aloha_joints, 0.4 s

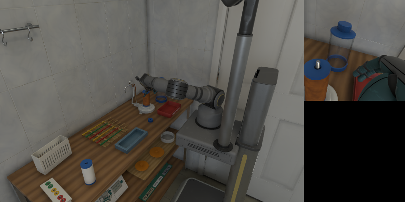R joints -71 65 -83 112 28 45 104, 494 -70 173, 45 -15 -88, -32 -95 0, 74, tips 12 -4 105, 17 83 105, 4 82 105. Torso joints 570. Base. Camera -167 954 783, 47 -74 -48, -85 -52 -2
[-1.247, 1.128, -1.453, 1.951, 0.487, 0.786, 1.813, 0.92, 0.012, -0.004, 0.105, 0.017, 0.083, 0.105, 0.004, 0.082, 0.105, 0.570, 0.000, 0.000, 0.000]

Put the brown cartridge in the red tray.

[-1.069, 1.330, -1.393, 1.829, 0.585, 0.638, 2.023, 0.85, 0.012, -0.001, 0.105, 0.017, 0.079, 0.105, 0.004, 0.078, 0.105, 0.570, 0.000, 0.000, 0.000]
